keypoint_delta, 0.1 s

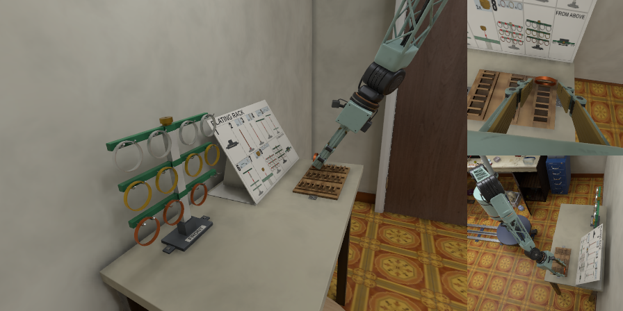R 303 356 885, -45 85 28, 53 0 85, 70. Camera 404, -3 33 94, 99 10 0

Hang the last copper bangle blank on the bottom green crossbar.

R500499500498500496503500504
